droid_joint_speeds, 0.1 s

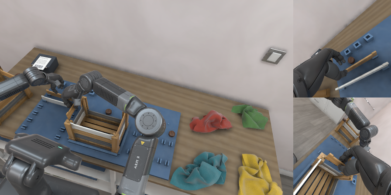R joints 124 5 -103 78 135 -53 -30, 457 145 212, 1 0 -100, -4 100 -1, 2, tips 15 37 124, 23 54 125, 7 53 126, -10 43 56, -22 42 51. L joints 98 59 -87 92 69 -63 37, 605 331 101, 0 1 -100, -100 1 0, 23, tips 15 -28 124, 24 -66 125, 6 -66 125, -10 -41 66, -22 -39 59. Torso joints 206. Base. Camera -29 -242 1003, 64 7 -77, 24 -96 11

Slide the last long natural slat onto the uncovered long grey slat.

[0.00, 0.00, 0.00, 0.01, 0.00, 0.01, 0.00, 1.00, 0.000, 0.000, 0.000, 0.000, 0.000, 0.000, 0.000, 0.000, 0.000, 0.000, 0.000, 0.000, 0.000, 0.000, 0.000, -0.12, 0.01, -0.02, 0.00, -0.09, 0.11, 0.05, 0.76, 0.000, 0.000, 0.000, 0.000, 0.000, 0.000, 0.000, 0.000, 0.000, 0.000, 0.000, 0.000, 0.000, 0.000, 0.000, 0.000, 0.000, 0.000, 0.00]
